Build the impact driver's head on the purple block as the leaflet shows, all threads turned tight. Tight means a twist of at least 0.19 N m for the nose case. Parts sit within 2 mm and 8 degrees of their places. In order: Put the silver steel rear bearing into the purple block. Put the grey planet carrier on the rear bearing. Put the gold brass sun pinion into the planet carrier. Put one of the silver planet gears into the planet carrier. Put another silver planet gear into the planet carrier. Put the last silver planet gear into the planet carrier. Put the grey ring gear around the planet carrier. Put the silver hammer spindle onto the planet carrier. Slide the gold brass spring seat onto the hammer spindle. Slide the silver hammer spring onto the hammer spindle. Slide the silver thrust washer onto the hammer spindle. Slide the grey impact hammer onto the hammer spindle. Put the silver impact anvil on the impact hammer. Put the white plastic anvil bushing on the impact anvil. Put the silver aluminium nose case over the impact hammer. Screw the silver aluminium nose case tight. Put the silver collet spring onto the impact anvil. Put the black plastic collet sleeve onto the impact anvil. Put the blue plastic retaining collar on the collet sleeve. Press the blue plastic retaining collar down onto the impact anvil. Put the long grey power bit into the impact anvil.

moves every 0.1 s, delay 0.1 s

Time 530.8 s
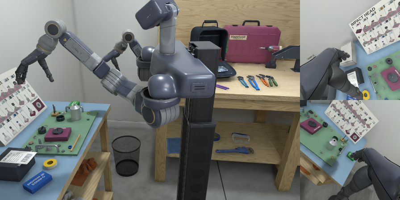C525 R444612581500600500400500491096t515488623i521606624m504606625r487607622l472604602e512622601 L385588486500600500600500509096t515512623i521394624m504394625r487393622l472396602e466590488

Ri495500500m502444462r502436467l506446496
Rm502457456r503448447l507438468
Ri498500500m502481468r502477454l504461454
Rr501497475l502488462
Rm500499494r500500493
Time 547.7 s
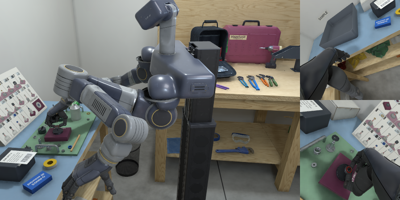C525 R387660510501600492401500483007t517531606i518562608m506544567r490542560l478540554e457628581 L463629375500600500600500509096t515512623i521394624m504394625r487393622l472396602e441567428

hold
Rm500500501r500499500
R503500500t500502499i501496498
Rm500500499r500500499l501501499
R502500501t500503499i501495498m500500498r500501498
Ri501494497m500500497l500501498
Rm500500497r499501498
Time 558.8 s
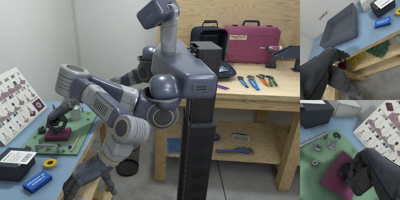C525 R387664509497600499402497483000t517538602i520555602m507543569r490540561l479540555e456629579 L463629374500600500600500509096t515512623i521394624m504394625r487393622l472396602e441567428

R501516501t501503501
R502505500t500501500i500499500m500500501r500501500l500501500
R502494500t500499500i500501500r500500502l500500501e494492501
R501489500t500497501i500502500
R502485500t500496501i499504500
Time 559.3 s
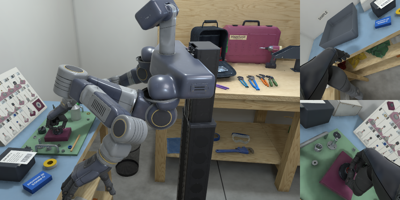C525 R387663509500600500401500483000t517537603i520555603m507543569r490541561l478540555e455627579 L462629374500600500600500509096t515512623i521394624m504394625r487393622l472396602e441567428

R501482498500498500500t500496500i499505500
R497482495500496500500t499487502i498513503m500500502r500500502l501500502
R488485488499493500500t499486503i498515504m500499503l501499503
R481489481498488499500t500488503m500499503r500500503
R476493476498484499500i499507502m500500503l500500502
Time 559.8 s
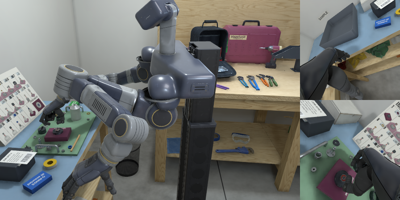C525 R384654505500600499403500474018t516523605i517570606m507543571r490540563l479539557e451623578 L463629374500600500600500509096t515512623i521394624m504394625r487393622l472396602e441567428

R473496474497483500500i499503501m500501503r500500502l500500502
R472501472497482499500t500499500e480491477
R472505472498481499500r500500501e480491474
R473508474498483500500
R476512476497485499500t500499500
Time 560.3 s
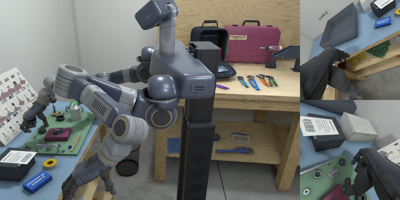C525 R368654490504600496418501443024t516519606i516574607m507543574r490540566l479539559e440617566 L463629374500600500600500509096t515512623i521394624m504394625r487393622l472396602e441567428

R482517481498487499500
R487519487499491500500
R493517493499495500500
R497514497
R500508499500499501500
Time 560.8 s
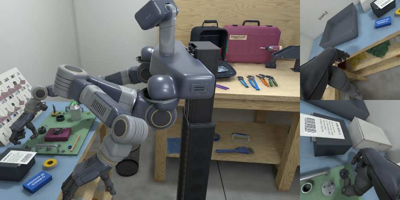C525 R360663481507600494429501429025t517519606i516574607m507543574r490540566l479539559e435618552 L463629374500600500600500509096t515512623i521394624m504394625r487393622l472396602e441567428

hold
hold
hold
hold
R500504501
R500509502
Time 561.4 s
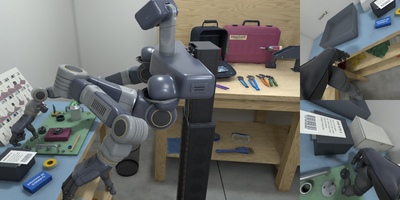C525 R360665481506600494430500429025t517519606i516574607m507543574r490540566l479539559e435619552 L463629374500600500600500509096t515512623i521394624m504394625r487393622l472396602e441567428

R500512501
R500513500
R501511500
R501509501
R501507501e500500499
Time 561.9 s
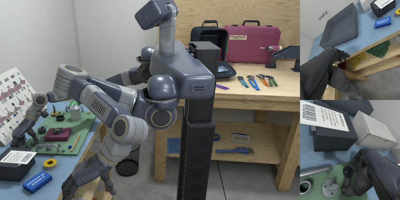C525 R360671481506600494430501429025t517519606i516574607m507543574r490540566l479539559e436622550 L463629374500600500600500509096t515512623i521394624m504394625r487393622l472396602e441567428

R502504500
hold
hold
R501501501499500500500
Ri500501500
hold
